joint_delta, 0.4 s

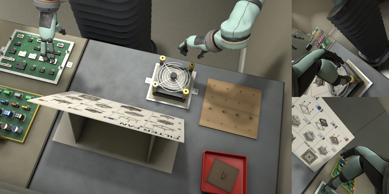R joints 122 25 -119 104 -126 59 -80, 463 16 244, 0 0 -100, 100 0 0, 81, tips 13 -10 103, 18 89 104, 3 90 105. L joints 8 79 -20 96 143 -92 -66, 324 409 142, 0 0 -100, 12 99 0, 34, tips 13 -16 104, 20 -63 105, 6 -63 105. Torso joints 375. Base. Camera 841 385 933, -38 -10 -92, -25 97 0

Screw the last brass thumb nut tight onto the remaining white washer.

R503502501499505500496500 L149649797703514734566526t500513500i500487500m500487500 T497 B500500500
